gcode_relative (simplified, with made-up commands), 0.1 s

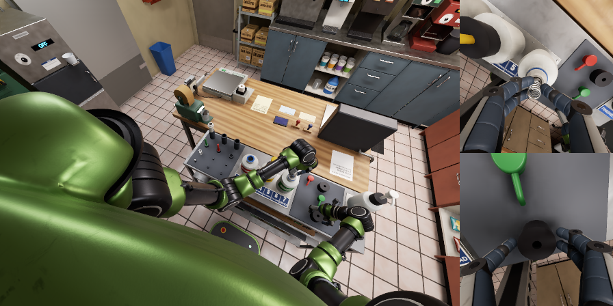R 435 -330 32, 0 -1 -100, -18 -98 1, 63, tips 0 -40 146, 12 40 147, -12 40 147. L 527 -118 194, -5 4 -100, 53 -85 -6, 10, tips 0 14 145, 12 -12 146, -12 -14 146. Base. Camera 93 30 933, 44 24 -86, 48 -88 0

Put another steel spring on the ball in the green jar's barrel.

T1 G91 G1 X0.0 Y0.0 Z0.0 A0.0 B0.0 C0.0 S63.5
T2 G91 G1 X0.6 Y0.1 Z-3.3 A0.0 B0.0 C0.0 S0.0
